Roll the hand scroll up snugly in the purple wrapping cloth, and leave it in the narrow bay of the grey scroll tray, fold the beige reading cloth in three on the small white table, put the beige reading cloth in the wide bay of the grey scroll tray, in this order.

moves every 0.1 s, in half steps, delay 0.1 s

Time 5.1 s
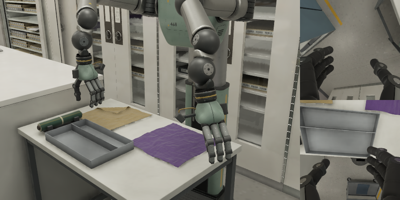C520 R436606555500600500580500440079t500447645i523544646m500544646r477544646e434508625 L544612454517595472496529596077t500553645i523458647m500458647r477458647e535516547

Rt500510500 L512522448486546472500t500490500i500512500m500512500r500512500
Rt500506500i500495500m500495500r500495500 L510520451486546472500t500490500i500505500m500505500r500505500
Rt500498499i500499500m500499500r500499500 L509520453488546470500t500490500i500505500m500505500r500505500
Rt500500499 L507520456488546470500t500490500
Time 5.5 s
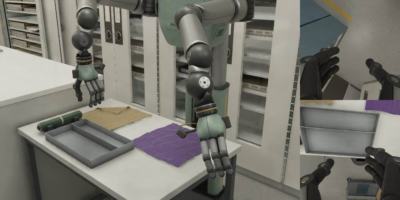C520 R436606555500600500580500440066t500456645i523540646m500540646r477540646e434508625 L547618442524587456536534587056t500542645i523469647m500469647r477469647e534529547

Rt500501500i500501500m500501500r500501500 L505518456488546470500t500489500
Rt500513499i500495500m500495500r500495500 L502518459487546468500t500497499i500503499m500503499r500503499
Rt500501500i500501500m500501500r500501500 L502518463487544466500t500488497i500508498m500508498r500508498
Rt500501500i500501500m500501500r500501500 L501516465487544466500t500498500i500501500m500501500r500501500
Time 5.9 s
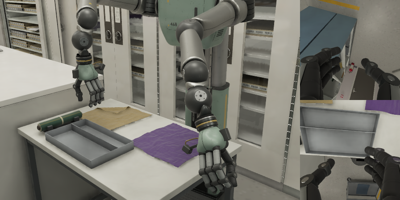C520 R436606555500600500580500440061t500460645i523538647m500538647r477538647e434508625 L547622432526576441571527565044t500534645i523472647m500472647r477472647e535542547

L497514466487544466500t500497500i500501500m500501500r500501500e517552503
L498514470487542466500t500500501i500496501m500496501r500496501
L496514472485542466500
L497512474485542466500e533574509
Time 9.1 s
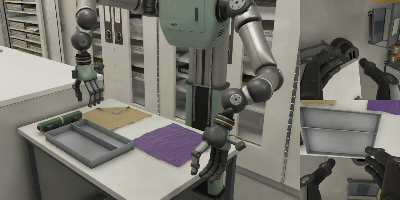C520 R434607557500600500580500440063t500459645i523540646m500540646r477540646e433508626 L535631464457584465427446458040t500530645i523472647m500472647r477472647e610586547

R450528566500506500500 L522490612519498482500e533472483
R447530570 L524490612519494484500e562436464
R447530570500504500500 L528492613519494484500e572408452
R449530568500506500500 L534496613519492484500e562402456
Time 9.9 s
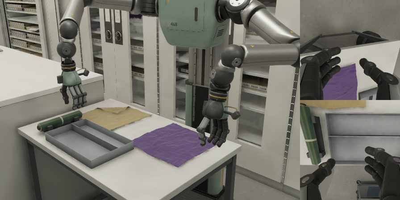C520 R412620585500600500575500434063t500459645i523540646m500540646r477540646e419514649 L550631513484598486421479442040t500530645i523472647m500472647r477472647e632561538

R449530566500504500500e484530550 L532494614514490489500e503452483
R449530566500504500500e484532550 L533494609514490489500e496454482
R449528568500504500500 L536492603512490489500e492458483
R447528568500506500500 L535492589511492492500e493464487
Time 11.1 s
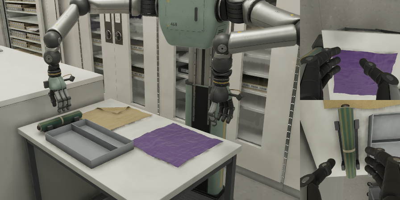C520 R389634614501600500571500429063t500459645i523540646m500540646r477540646e413525673 L566629551500600500427500431040t500530645i523472647m500472647r477472647e634542532

R500498502
L501498504
hold
hold
hold
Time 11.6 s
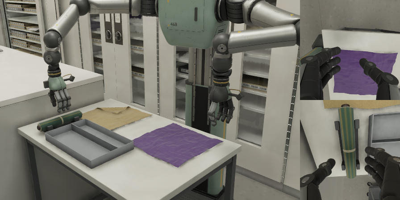C520 R389634614500600500571500429063t500459645i523540646m500540646r477540646e413525673 L566629551500600500427500431040t500530645i523472647m500472647r477472647e633542532

R499516504500502502500
R497534507
R498546509
R497546507
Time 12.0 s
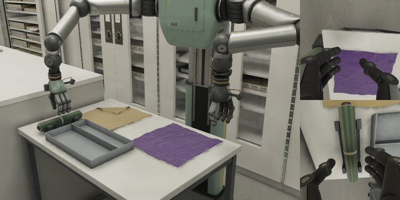C520 R388639615500600500570500429063t500459645i523540646m500540646r477540646e413527673 L566629551500600500427500431040t500530645i523472647m500472647r477472647e633542532

R499544506
R501540504498502500500
R502536502
R502530502
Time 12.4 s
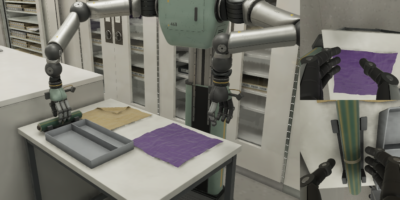C520 R388649615500600500569500428063t500459645i523540646m500540646r477540646e414532670 L566629551500600500427500431040t500530645i523472647m500472647r477472647e633542532

R502516502
hold
hold
hold
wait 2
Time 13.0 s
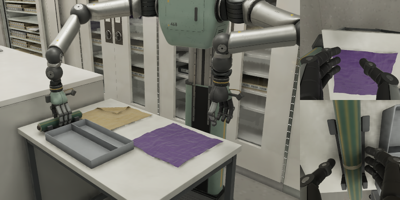C520 R388652615500600500569500428063t500459645i523540646m500540646r477540646e414535669 L566629551500600500427500431040t500530645i523472647m500472647r477472647e633542532

hold
R502496502
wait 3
R502498500t500503500i500497500m500497500r500497500
R504498499t500507500i500493500m500493500r500493500
R504498499t500510500i500490500m500490500r500490500
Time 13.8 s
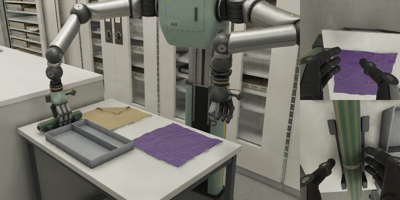C520 R388652615500600500569500428063t500459645i523540646m500540646r477540646e414534669 L566629551500600500427500431040t500530645i523472647m500472647r477472647e633542532

R504498499t500512500i500488500m500488500r500488500
Rt500512500i500488500m500488500r500488500
R504500499t500502500i500499500m500499500r500499500
Rt500506499i500498500m500498500r500497500
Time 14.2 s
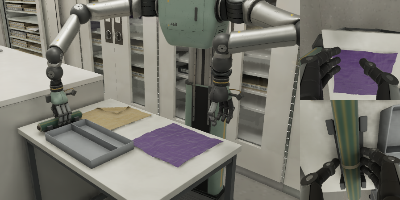C520 R388652615500600500569500428040t500470645i523527647m500528647r477528647e414534669 L566629551500600500427500431040t500530645i523472647m500472647r477472647e633542532

Rt500509497i500497499m500497499r500497499
Rt500512497i500494499m500493499r500493499
R500494502i500493498
R502476502
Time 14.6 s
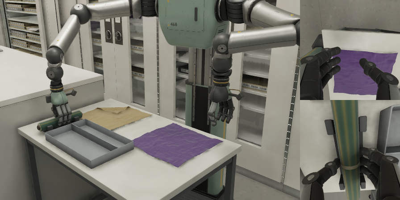C520 R389652615500600500569500428036t500473644i523527647m500527647r477527647e414535669 L566629551500600500427500431040t500530645i523472647m500472647r477472647e633542532

R502454502i500494499e497470507
R504438501500498500500r500494498
R510432498500496500500
R535438493500490500500
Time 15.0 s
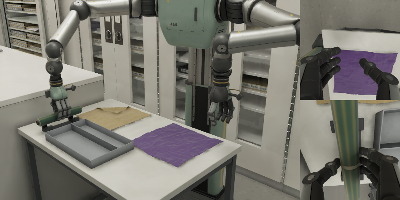C520 R389644615500600499570500429036t500473644i523526647m500526647r477526647e414529672 L566629551500600500427500431040t500530645i523472647m500472647r477472647e633542532

R562452483502482500500
R585474476502474500500
R600494471500468500500
R606502471500466500500e502498471
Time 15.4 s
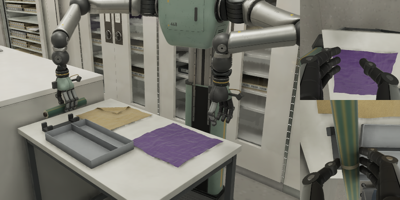C520 R401634611500600500578500438036t500473645i523526647m500526647r477526646e413524674 L566629551500600500427500431040t500530645i523472647m500472647r477472647e633542532

R606504471500466500500e503494458
R604504472500468500500
R604504472500468498500
R606506471500466498500
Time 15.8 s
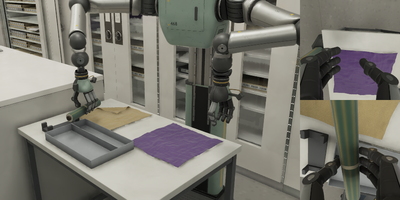C520 R424635604499600500592501460036t500473645i523526647m500526647r477526646e414524666 L566629551500600500427500431040t500530645i523472647m500472647r477472647e633541532

R604504472500466498500 L500498502
R604504472500466498500e519504426 Le498502498
R604504472500468500500e528502419
R606502471500468500500e530506418
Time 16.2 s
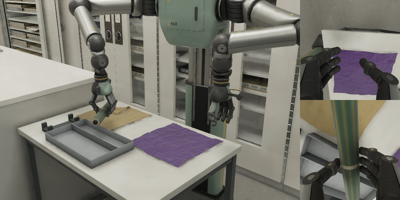C520 R447637598500600500599500485036t500473645i523526647m500526647r477526646e417525653 L566629551500600500427500431040t500530645i523472647m500472647r477472647e633542532

R604504472500466498500e536510421
R604504472500466498500
R604504472498466500500
R602504472498468500500
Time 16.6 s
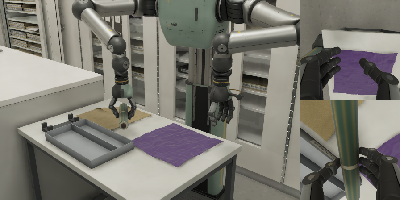C520 R472638590500600500599500513036t500473645i523526647m500526647r477526646e428528630 L566629551500600500427500431040t500530645i523472647m500472647r477472647e633542532

R604504472500466500500
R602504472500468500500e571510422
R603504474500468498500e577508427
R602504472500466498500
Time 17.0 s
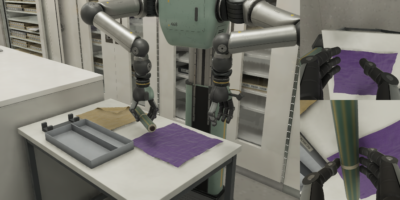C520 R493639584500600500594500535036t500473645i523526647m500526647r477526646e439530617 L566629551500600500427500431040t500530645i523472647m500472647r477472647e633542532

R602504472500466498500
R602502472498468500500
R599502473498468500500
R579502479500474500500
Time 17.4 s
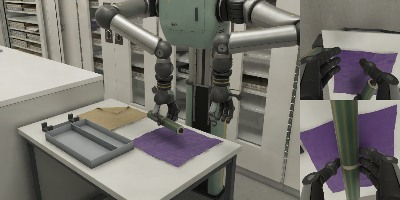C520 R516640577500600500582500557036t500473645i523526647m500526647r477526646e457533603 L566629551500600500427500431040t500530645i523472647m500472647r477472647e633542532

R553502489500484498500
R526500497498492498500
R504498501
hold
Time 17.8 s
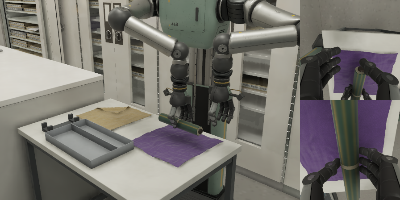C520 R529641574500600500573500568036t500473645i523526647m500526647r477526646e469534598 L566629551500600500427500431040t500530645i523472647m500472647r477472647e633542532

R498498502500500500500
R500502502
R498516500
R494530501
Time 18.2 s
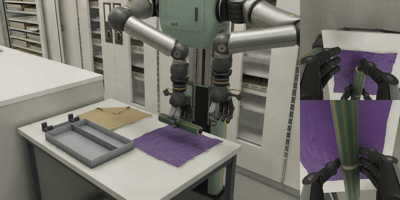C520 R528641573500600500573500568036t500473645i523526647m500526647r477526646e469534598 L566629551500600500427500431040t500530645i523472647m500472647r477472647e633542532

R494540501e506522501
R494544499
R496538501e507534503
R498530502e500542508
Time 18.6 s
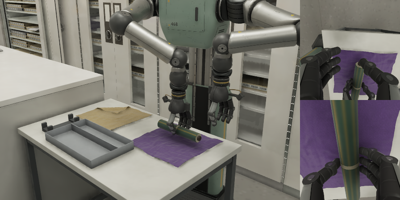C520 R527651573500600500573500568036t500473645i523526647m500526647r477526646e470541598 L566629551500600500427500431040t500530645i523472647m500472647r477472647e633542532

R499524504e498536509
R501518504
R500510502
hold
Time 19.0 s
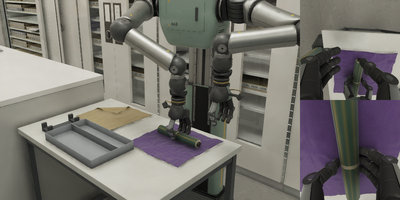C520 R527656573500600500573500568036t500473645i523526647m500526647r477526646e470546599 L566629551500600500427500431040t500530645i523472647m500472647r477472647e633542532

hold
Rt500505499i500497499m500497499r500497499
R498498502t500501500i500499500m500499500r500499500 L498496502e495492497
Rt500499500i500501500m500501500r500501500 Le495490497
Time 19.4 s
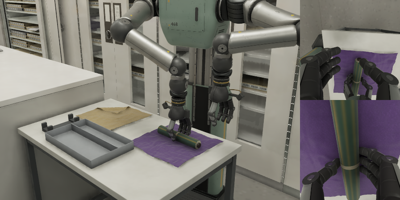C520 R527656573500600500573500568036t500472645i523526647m500526647r477526646e470546599 L566629551500600500427500431040t500530645i523472647m500472647r477472647e633542532

R500498502i500501500m500501500
R500498502t500499500i500502500m500502500r500501500 L501498504
Rr500502500
Rt500495500i500505500m500505500r500505500
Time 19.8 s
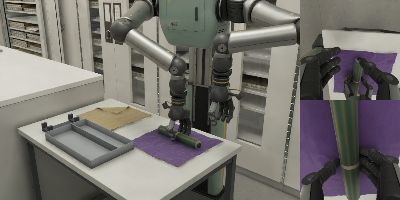C520 R527656573500600500573500568039t500471645i523528647m500528647r477528647e470546599 L566629551500600500427500431040t500530645i523472647m500472647r477472647e633541531

R499496504t500492500i500507500m500507500r500507500 L499500504
R498482502t500493500 L496506511e491500496
R498464502 L494514522e480498492
R499448506t500498500 L489522535e468498486
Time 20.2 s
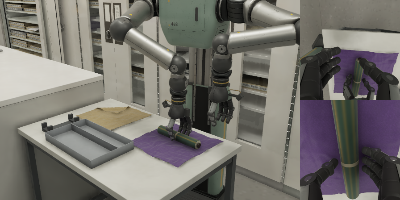C520 R527654573500600499573500568051t500465645i523534647m500534647r477534647e469545599 L565630552500600500427500431040t500530645i523472647m500472647r477472647e632541531

R501444516 L487528546e457498482
R504460540 L486530550e449500482
R507480564 L486532552e443500481
R510496578 L488532552e442506486
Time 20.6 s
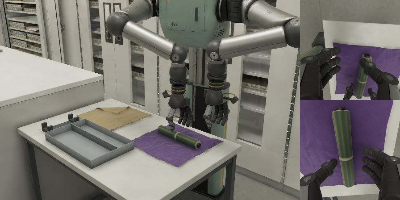C520 R528644579500600499573500568053t500464645i523534647m500535647r477534646e466539600 L563636561500600500427500431040t500530645i523472647m500472647r477472647e623540527

R511506581 L488532550e447520491
R511508583 L488532550
R509508582 L489530545
R508506566 L491522537
